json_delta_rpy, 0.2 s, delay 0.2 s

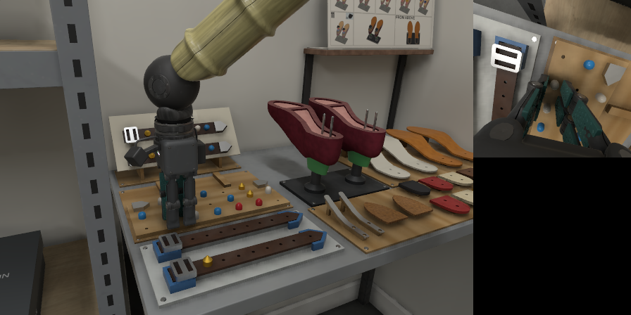R 815 64 19, 0 0 -100, 100 -4 0, 23. Camera 291 218 325, 83 -43 -35, -45 -89 2

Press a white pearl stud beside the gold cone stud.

{"arm": {"grip": 0.00}}
